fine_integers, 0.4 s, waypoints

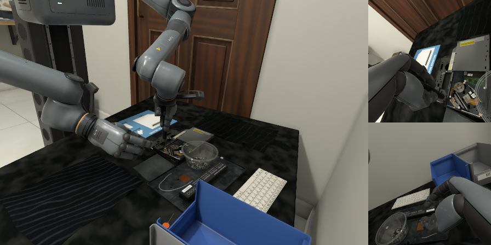R 515 -104 642, 30 81 -50, 94 -34 1, 8, tips 17 29 123, 25 64 125, 6 44 75, -13 40 67. L 454 56 617, -7 -2 -100, 70 -71 -3, 8, tips 16 -34 123, 24 -58 124, 6 -59 124, -14 -43 56. Base. Camera 883 -468 960, -50 74 -44, 81 59 7
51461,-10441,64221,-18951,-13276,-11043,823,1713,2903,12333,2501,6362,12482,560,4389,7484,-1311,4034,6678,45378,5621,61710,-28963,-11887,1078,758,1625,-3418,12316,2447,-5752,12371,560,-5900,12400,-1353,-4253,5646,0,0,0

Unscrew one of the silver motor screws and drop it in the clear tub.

51459,-10439,64224,-18936,-13296,-11038,836,1690,2932,12340,2498,6320,12467,560,4391,7437,-1321,4013,6650,45410,5708,61598,-28443,-13151,1085,0,2199,-7012,10516,2249,-3785,11407,560,-3999,11376,-1340,-4239,5664,1,2,0
